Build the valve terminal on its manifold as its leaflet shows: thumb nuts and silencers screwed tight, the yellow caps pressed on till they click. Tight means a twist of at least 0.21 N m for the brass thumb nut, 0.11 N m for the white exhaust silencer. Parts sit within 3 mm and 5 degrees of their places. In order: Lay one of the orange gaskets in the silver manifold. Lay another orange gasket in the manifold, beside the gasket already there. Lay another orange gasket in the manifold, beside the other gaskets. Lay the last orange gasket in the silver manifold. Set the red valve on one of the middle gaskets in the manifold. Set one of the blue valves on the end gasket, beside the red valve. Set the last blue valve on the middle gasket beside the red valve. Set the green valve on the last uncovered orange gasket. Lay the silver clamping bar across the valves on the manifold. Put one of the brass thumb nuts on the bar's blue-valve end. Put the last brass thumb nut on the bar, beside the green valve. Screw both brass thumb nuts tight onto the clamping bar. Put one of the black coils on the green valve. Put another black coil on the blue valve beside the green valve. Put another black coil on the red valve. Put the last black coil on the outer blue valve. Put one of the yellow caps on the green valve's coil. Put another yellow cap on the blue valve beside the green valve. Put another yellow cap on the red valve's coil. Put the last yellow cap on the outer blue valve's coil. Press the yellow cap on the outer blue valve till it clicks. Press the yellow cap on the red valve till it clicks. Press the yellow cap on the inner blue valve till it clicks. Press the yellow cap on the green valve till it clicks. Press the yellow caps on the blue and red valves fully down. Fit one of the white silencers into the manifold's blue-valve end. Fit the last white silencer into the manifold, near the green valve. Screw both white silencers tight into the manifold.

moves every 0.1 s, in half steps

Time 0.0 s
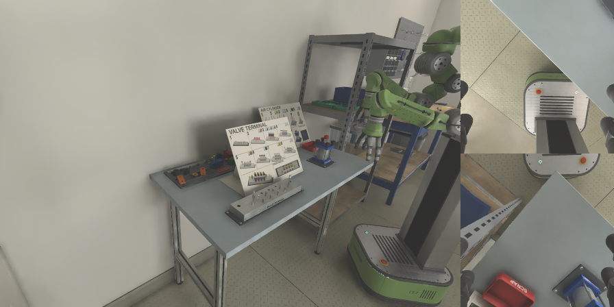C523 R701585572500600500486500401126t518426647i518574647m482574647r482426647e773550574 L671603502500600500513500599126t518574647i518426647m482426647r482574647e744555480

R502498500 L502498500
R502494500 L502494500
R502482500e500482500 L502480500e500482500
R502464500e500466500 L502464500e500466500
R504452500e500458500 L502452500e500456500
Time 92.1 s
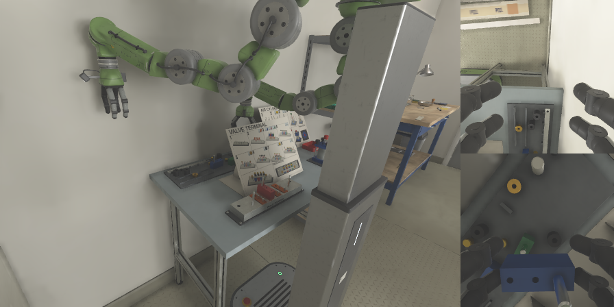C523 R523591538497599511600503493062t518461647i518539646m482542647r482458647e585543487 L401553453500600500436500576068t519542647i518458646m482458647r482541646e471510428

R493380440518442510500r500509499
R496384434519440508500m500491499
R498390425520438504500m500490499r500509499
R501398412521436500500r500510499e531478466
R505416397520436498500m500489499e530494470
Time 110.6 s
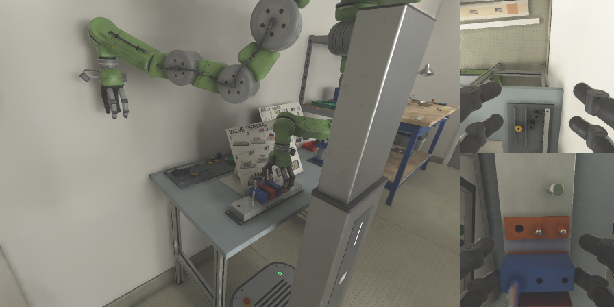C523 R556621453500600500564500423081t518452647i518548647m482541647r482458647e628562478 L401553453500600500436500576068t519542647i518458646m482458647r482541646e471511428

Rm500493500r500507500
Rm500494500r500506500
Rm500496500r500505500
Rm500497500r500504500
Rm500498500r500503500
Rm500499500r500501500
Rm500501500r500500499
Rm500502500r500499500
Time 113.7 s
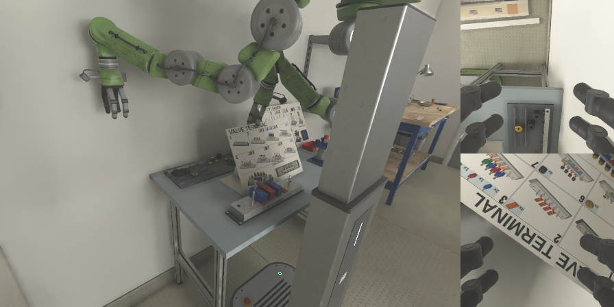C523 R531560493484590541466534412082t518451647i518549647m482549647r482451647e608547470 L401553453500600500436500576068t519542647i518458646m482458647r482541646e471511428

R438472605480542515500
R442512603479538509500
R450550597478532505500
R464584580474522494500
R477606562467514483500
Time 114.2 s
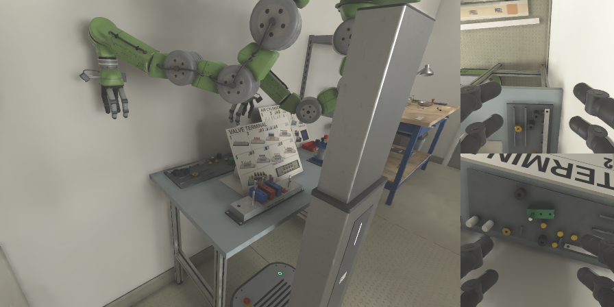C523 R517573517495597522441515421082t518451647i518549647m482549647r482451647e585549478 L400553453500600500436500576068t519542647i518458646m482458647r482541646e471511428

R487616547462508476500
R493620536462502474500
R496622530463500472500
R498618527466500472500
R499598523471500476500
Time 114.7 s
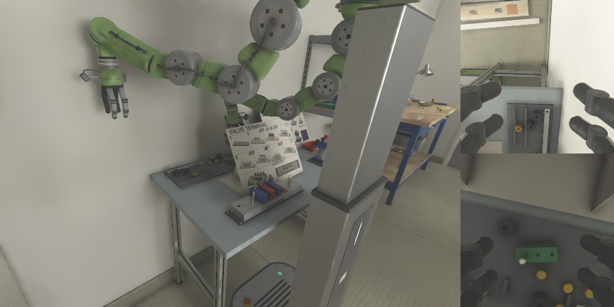C523 R516606526523596487441503419082t518451647i518549647m482549647r482451647e569551492 L401553453500600500436500576068t519542647i518458646m482458647r482541646e471511428

R500572516479500485500
R502538507490500494500
hold
hold
R507498498
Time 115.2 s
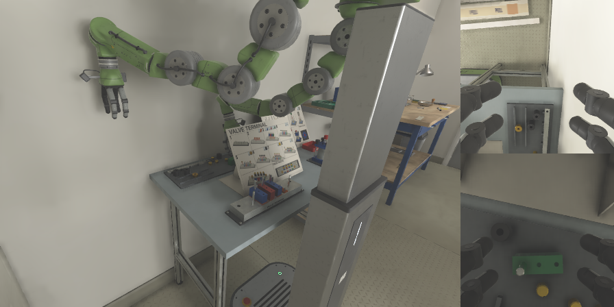C523 R516613527528594480441500419082t518451647i518549647m482549647r482451647e563548498 L401553453500600500436500576068t519542647i518458646m482458647r482541646e471511428

R504504501
R502524501
R502544501
R503552500
R504548498
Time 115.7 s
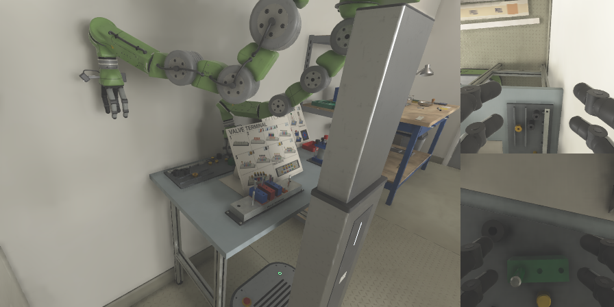C523 R516621527529594480441500419082t518451647i518549647m482549647r482451647e562549499 L400553453500600500436500576068t519542647i518458646m482458647r482541646e471511428

R504538498500498503500
R504526498
R503512500
hold
hold
hold
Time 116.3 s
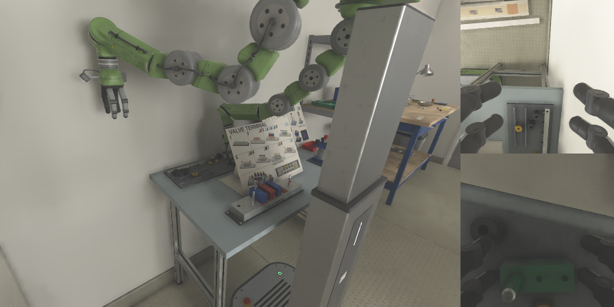C523 R516628527528594480442500419082t518451647i518549647m482549647r482451647e561548499 L401553453500600500436500576068t519542647i518458646m482458647r482541646e471511428

Rt500506500i500495500m500495500r500504500
Ri500491500m500491500
Ri500496500m500496500r500504500
Ri500495500m500496500r500505500
Rt500502500i500497500m500497500r500505500
Rt500504500r500505500
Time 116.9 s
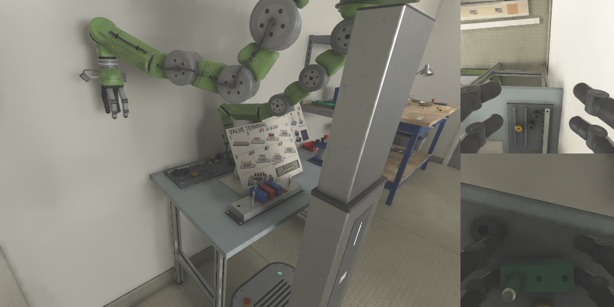C523 R516628527528594480442500419070t518457647i518542647m482543647r482456647e562548499 L401553453500600500436500576068t519542647i518458646m482458647r482541646e471511428

Rt500502500i500497500r500503500
Rt500506499i500490499m500489499r500511499
Rt500511498i500481497m500479497r500520497
Rt500514497i500479495m500475495r500525495
Rt500497501i500507501m500498500r500503500
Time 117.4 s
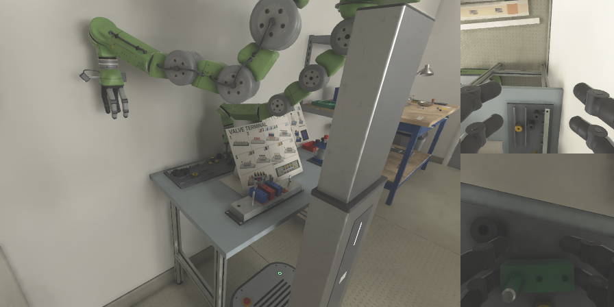C523 R516628527528594480442500419046t518466646i518528645m482541647r482458647e562548499 L401553453500600500436500576068t519542647i518458646m482458647r482541646e471511428

R504496501i500515502r500503500
R503482503r500504500
R500460503503500503500m500496499r500505500
R497434503511500509500m500495499r500506500
R501408498521500518500
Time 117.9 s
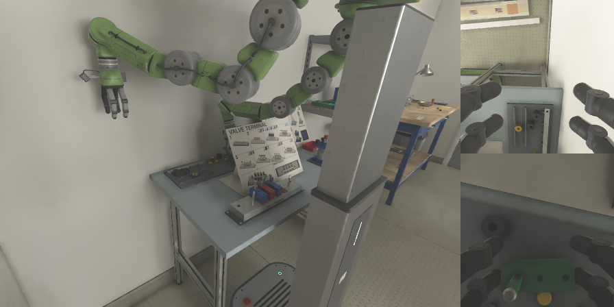C523 R515620528525596484442501419062t518461647i518539647m482542647r482458647e565551497 L400553453500600500436500576068t519542647i518458646m482458647r482541646e471511428

R506386490531500526500m500494499r500507499
R514378480534500528500m500493499
R518376476535500527500r500507499
R516376474537500528500m500492499r500508499
R517380470533498525500
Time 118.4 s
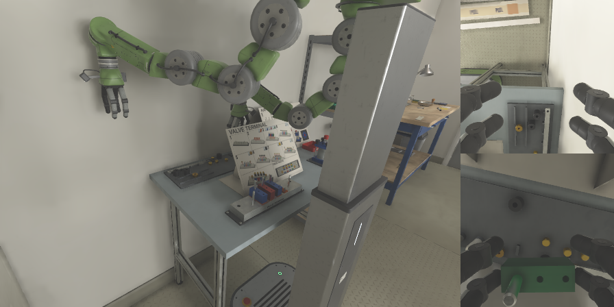C523 R517587524497599516440511421063t518461647i518539647m482542646r482458647e582557483 L401553453500600500436500576068t519542647i518458646m482458647r482541646e471511428

R524382465530496520500m500491499
R533390452527492512500m500491500r500509500
R544402438525486505500m500490500
R556430421528478498500
R568464406533472491500m500489499r500510499
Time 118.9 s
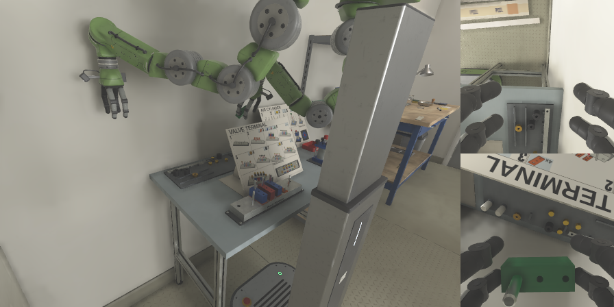C523 R526560509483590541448527419063t518461647i518539647m482542647r482458647e596551472 L401553453500600500436500576068t519542647i518458646m482458647r482541646e471511428

R574500403534468484500m500489499
R571534406528466476500m500488499r500511498
R563562415514464465500
R557578425499464452500m500487499r500511499
R552590432487462444500r500512499
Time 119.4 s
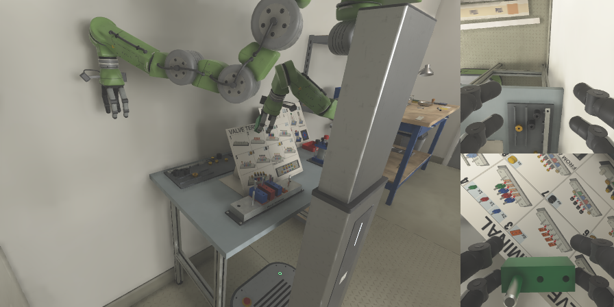C523 R544570485490585552487551415063t518461647i518539647m482542647r482459646e618546474 L401553453500600500436500576068t519542647i518458646m482458647r482541646e471511428

R548596436480460446500m500486499
R547600438477458449500
R546602439475458453500r500513499
R545602444471458457500m500485498
R543602445470456462500
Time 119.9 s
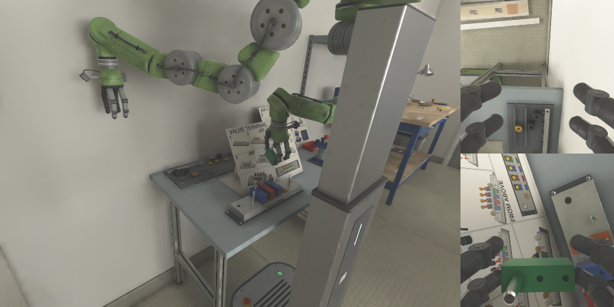C523 R557597468515593534540526412063t518461647i518539647m482542647r482459647e619548475 L401553453500600500436500576068t519542647i518458646m482458647r482541646e471511428

R538590451470460467500m500484498r500514498
R531572460474468475500
R522546474482478485500m500484498r500515498
R512520489
R505504497m500483498r500516498
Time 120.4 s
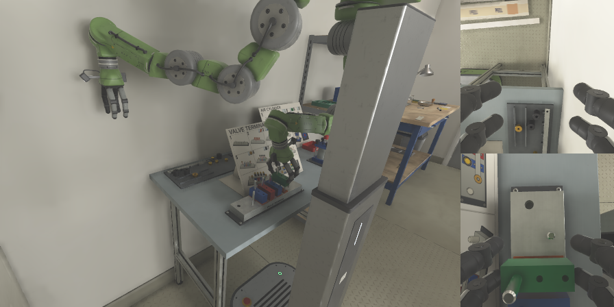C523 R564613459527594523564500423063t518461647i518539647m482541647r482458647e618555475 L401553453500600500436500576068t519542647i518458646m482458647r482541646e471511428

hold
Rr500517498
Rm500482498
R503502500m500482497
R501510498r500518497
R501512498
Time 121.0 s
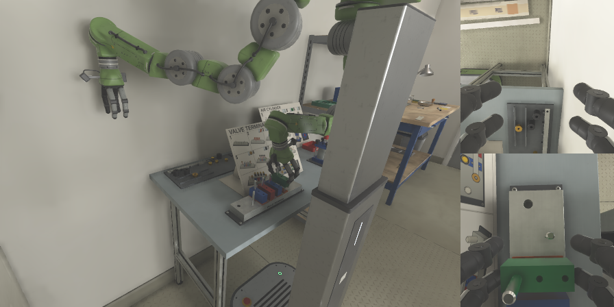C523 R564615459527594522564500423063t518461647i518539647m482541647r482458647e618555475 L401553453500600500436500576068t519542647i518458646m482458647r482541646e471511428

R501510498499500502500m500481497e500500500
R503508500r500519497e502498501
R503506500
R503506500r500520497
R503502500m500480497
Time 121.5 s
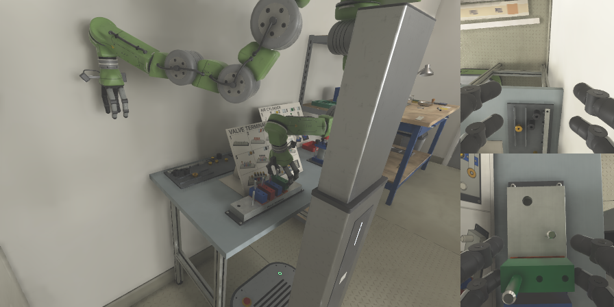C523 R564617459526594522564500423063t518461647i518539647m482541647r482458647e618556475 L401553453500600500436500576068t519542647i518458646m482458647r482541646e471511428

hold
Rr500521497
Rm500479497
R503504500
R503516500m500479496r500522496
R501516498
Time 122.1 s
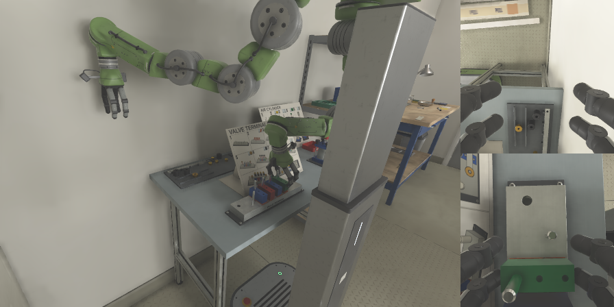C523 R564619459526594522564500423063t518461647i518539647m482541647r482459647e618557475 L401553453500600500436500576068t519542647i518458646m482458647r482541646e471511428

R501508498m500478496
Rr500523496
hold
hold
R503500500500498500500t500494500i500506500m500483498r500518498
Rt500490500i500510500m500488499r500513499
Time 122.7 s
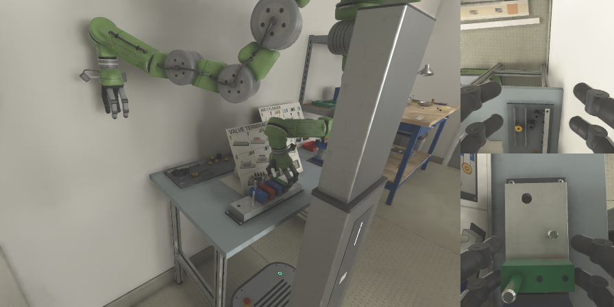C523 R564620459526594522564500423064t518460647i518540647m482541647r482459647e618557475 L401553453500600500436500576068t519542647i518458646m482458647r482541646e471511428

R503498500i500509500m500490499r500512499
R503498500500502500500m500491499r500510499
Rm500492499r500509499
Rm500494500r500508500
Rm500495500r500506500
Rm500496500r500505500
Rm500497500r500504500
Rm500499500r500503500
Rm500500499r500501500
Rm500501500r500500499
Rm500502500r500499500
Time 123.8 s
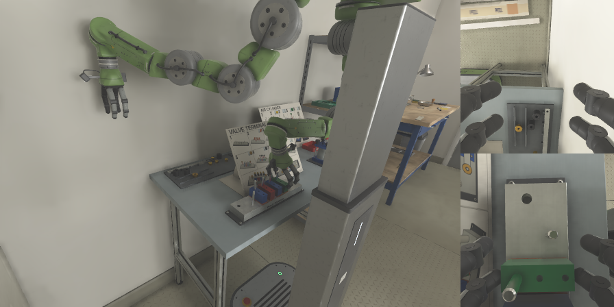C523 R564620459526594522564500423082t518451647i518549647m482544647r482456647e618557475 L401553453500600500436500576068t519542647i518458646m482458647r482541646e471511428

Rm500503500r500498500
Rm500504500r500498500
Ri500501500m500505500r500495500
Rt500497500i500503500m500506500r500493500
Rm500505500
Rr500496500
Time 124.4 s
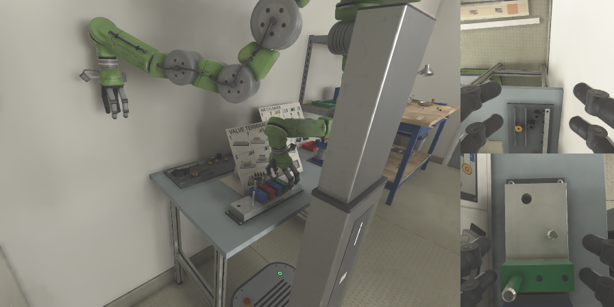C523 R564620459526594522564500423087t518448647i518551647m482551647r482449647e618557475 L401553453500600500436500576068t519542647i518458646m482458647r482541646e471511428

hold
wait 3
R504470508502500504500t500503500i500498500m500498500r500501500 L510470503t500494500i500506500m500505500r500494500
R505440522505500509500t500508499i500491500m500492500r500508500 L521452510t500489500i500511500m500511500r500489500
R507424548516498521500t500502500i500498500m500498500r500502500e515482504 L549494525t500488500i500512500m500512500r500488500e535500505
R509414570524498531500t500504500i500494500m500494500r500506500 L575552542t500488500i500512500m500512500r500488500e556546508
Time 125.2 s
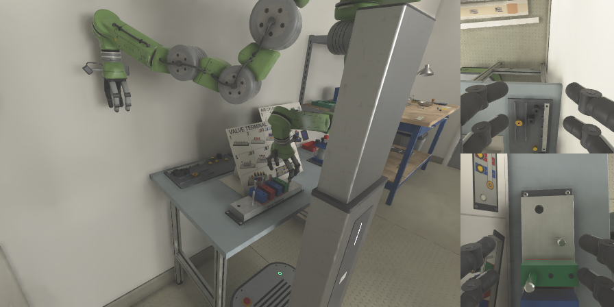C523 R563611463521595525564506423078t518453647i518547647m482548647r482452647e623554477 L403548455500600500435500576054t519534647i518464646m482464647r482535646e475509429

R512408583523498532500t500497500i500503500m500502500r500498500 L584582549t500488500i500512500m500512500r500489500e562572510
R509406589518498528500i500502500e571448512 L583590554t500488500i500511500m500513500r500489500
R506408589512498520500t500498500e561460486 L577594554t500495500i500510500m500511500r500490500e532540506
R504406589506498515500 L573594556t500496500i500504500m500506500r500496500
R501408592501496511500 L573596556t500499500m500501499
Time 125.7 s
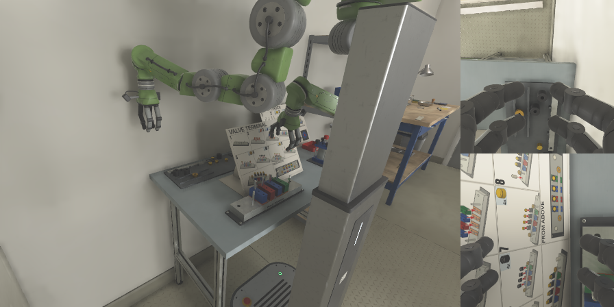C523 R565583489495593538560533427081t518451647i518548647m482549647r482451647e641545475 L427574471500600499436501576023t519519647i518481646m482482647r482519646e491525431

R496410596498496509500 L573592556502502501500t500493498i500507498m500508497r500493498
R487418599496496507500 L572590558t500499500i500502500m500501500r500498500
R478426604496496507500 L571592559t500496498i500506498m500507498r500494498
R463442610494496508500 L560592569t500502501i500499501m500498501r500502501
R452458614492496506500 L549590578m500498501
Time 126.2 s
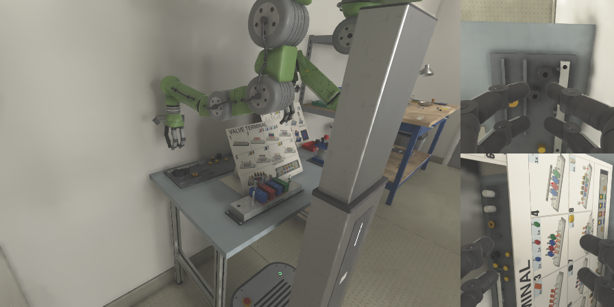C523 R559563516487594531560532427081t518451647i518549647m482549647r482451647e622542460 L446600488500600499436501577014t519515645i518485645m482487645r482514645e501540435

R445474618489496504500 L538584589
R449490619487496503500 L528576591r500501501
R481500622490498502500 L521562578503500500500
R518506622493498502500 L518546557
R554510610494500500500e475500570 L511520527
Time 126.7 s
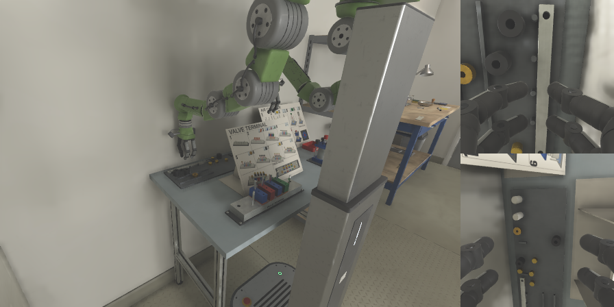C523 R551561549485597519562524425081t518451647i518549647m482549647r482451647e599537481 L453620510501600499436502577017t519517647i518483646m482483647r482517647e499540450

R577512601496500499500 L505502507
R590514591492500494500
R597514587491500489500 L500496497
R597516584489500488500
R592516580487500487500
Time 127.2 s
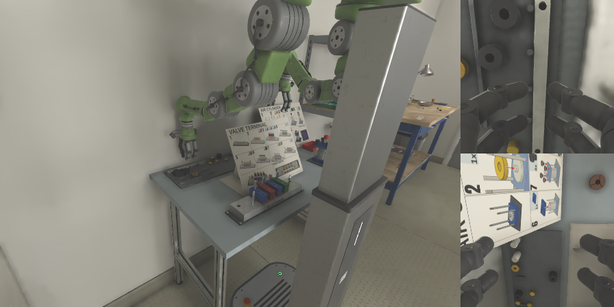C523 R575566574491599508564512424081t518451647i518549647m482549647r482451647e599532500 L454620511500600500436500577017t519517647i518483646m482483647r482517647e499541450

R578512566487500487500
R560508547489500488500
R535502524495500491500
hold
hold
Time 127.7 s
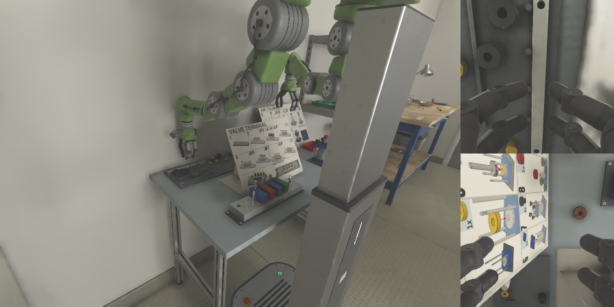C523 R588568585500600499564500423081t518451647i518549647m482549647r482451647e600526511 L454620511500600500436500577017t519517647i518483646m482483647r482517647e499541450

R500498494
hold
hold
R498500499 L498500499
R498500499 L497500497
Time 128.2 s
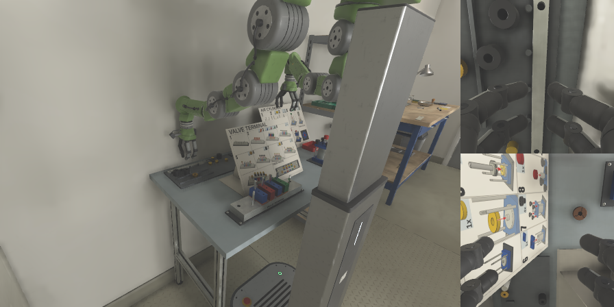C523 R588568585500600500564500423081t518451647i518549647m482549647r482451647e600526511 L453620511500600500436500577017t519517647i518483646m482483647r482517647e499541450

hold
hold
L500520497
L500542497
L501548498
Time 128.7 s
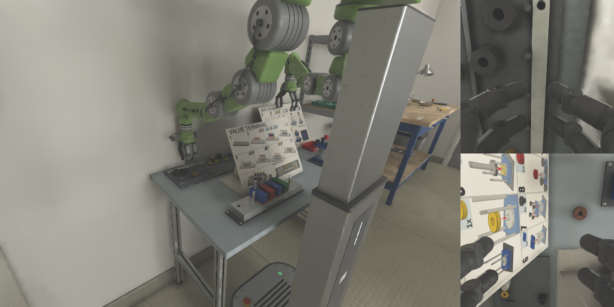C523 R588568585500600500564500423081t518451647i518549647m482549647r482451647e600527511 L453625511500600500436501577017t519517647i518483646m482483647r482517647e498541451

L501542498
L501532498
L500520497
L501510496
hold
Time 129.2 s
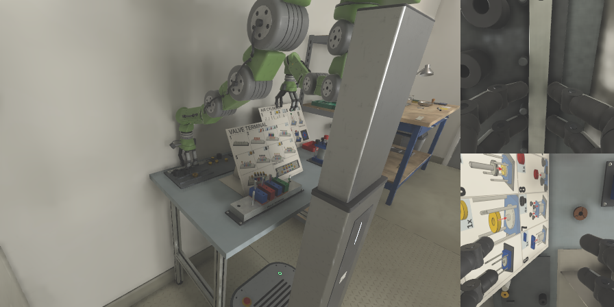C523 R588568585500600500564500423081t518451647i518549647m482549647r482451647e600527511 L453633511500600500436500577017t519517647i518483646m482483647r482517647e496541454

hold
hold
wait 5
Lt500495500i500504500m500505500r500495500
hold
L501498496t500497500i500505500m500505500r500494500
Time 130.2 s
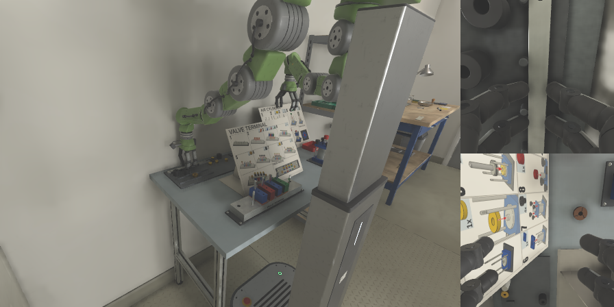C523 R588568585500600500564500423081t518451647i518549647m482549647r482451647e600527511 L453633511500600500436500577015t519515647i518484647m482485647r482515647e496541453

L501498496t500495498i500507497m500508497r500492497
Lt500487493i500519491m500520490r500480490
Lt500479489i500529484m500530483r500470483
Lt500478488i500530483m500531482r500468481
L502502494t500486493i500523488m500524487r500476487
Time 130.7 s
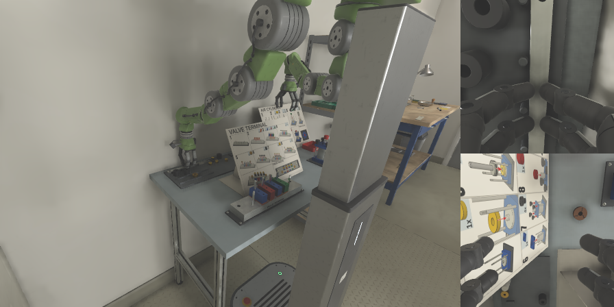C523 R588568585500600500564500423081t518451647i518549647m482549647r482451647e600527511 L453633511500600500436500577003t519509644i518490644m482490645r482511645e496541453

L503500497i500524487m500525486r500474486
L501496498t500485492i500525486m500526485r500473485
L504494501t500484491i500526485r500473484
L507494504
R501498496 L509494505
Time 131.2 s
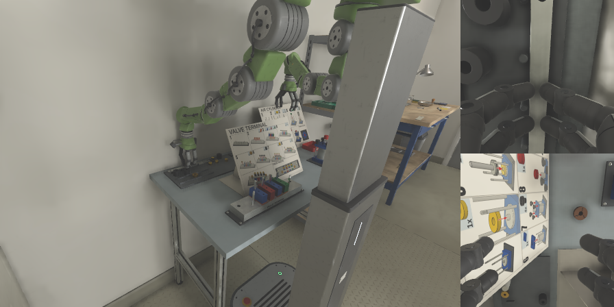C523 R588568585500600500564500423081t518451647i518549647m482549647r482451647e600527511 L454632512500600500436500577003t519509644i518490645m482490645r482511645e497541453

L510496503
L506498502
L503500500
L501500498
hold
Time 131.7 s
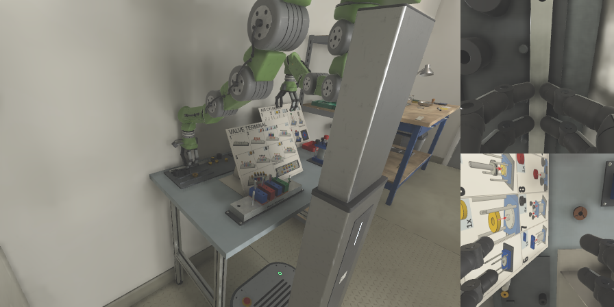C523 R588568585500600500564500423081t518451647i518549647m482549647r482451647e600527511 L455632513500600500436500577003t519509644i518490645m482490645r482511645e497541454

hold
Lt500484492i500525486
L501500496t500489495i500518491m500519490r500480490
Lt500500499i500505498m500505498r500494497
L501498496t500507502i500495502m500495501r500505501
Lt500509502i500493502m500493501r500506501
Lt500509503i500491503m500491502r500507502
L501500496i500495501m500495501r500504501
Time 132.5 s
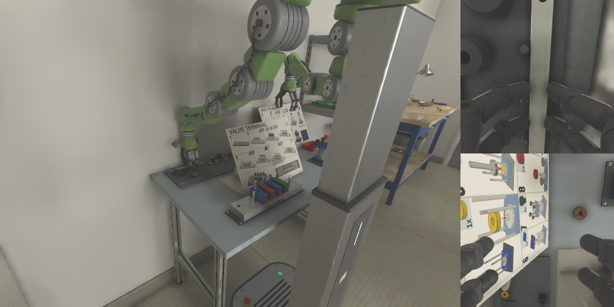C523 R588568585500600500564500423081t518451647i518549647m482549647r482451647e600527511 L455633512500600500436500577016t519517646i518484647m482484646r482516646e497541454

R500498497 L497498495t500501500
L492498491500502500500t500499500
L491500489m500501500
L492504491
L495502493
